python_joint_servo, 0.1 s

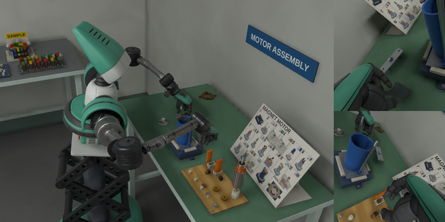R joints -37 105 51 111 115 -56 -22, 480 -256 171, 0 0 -100, 64 77 0, 25, tips 15 27 124, 23 67 126, 6 67 126, -10 40 66, -21 39 59. L joints 96 59 -91 126 -123 65 -124, 475 120 87, 1 0 -100, -95 31 -1, 12, tips 15 -28 124, 15 -66 125, 6 -44 74, -10 -40 66, -21 -40 59. Torso joints 232. Base. Camera 75 -1472 1161, 16 83 -54, 99 -17 3
right.servo_j([-0.640, 1.835, 0.884, 1.936, 2.009, -0.973, -0.388])
right.gripper.move(0.025)
right.move_thumb(0.015, 0.027, 0.124)
right.move_index(0.023, 0.067, 0.126)
right.move_middle(0.006, 0.067, 0.126)
right.move_ring(-0.010, 0.040, 0.066)
right.move_little(-0.021, 0.039, 0.059)
left.servo_j([1.678, 1.035, -1.594, 2.206, -2.145, 1.138, -2.162])
left.gripper.move(0.012)
left.move_thumb(0.015, -0.028, 0.124)
left.move_index(0.015, -0.066, 0.125)
left.move_middle(0.006, -0.044, 0.074)
left.move_ring(-0.010, -0.040, 0.066)
left.move_little(-0.021, -0.040, 0.059)
torso.move(0.232)
base.move(0.000, 0.000, 0.000)

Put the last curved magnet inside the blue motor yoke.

left.servo_j([1.673, 0.982, -1.591, 2.219, -2.213, 1.256, -1.969])
left.move_index(0.015, -0.065, 0.125)
left.move_middle(0.006, -0.044, 0.075)
left.move_little(-0.022, -0.040, 0.059)
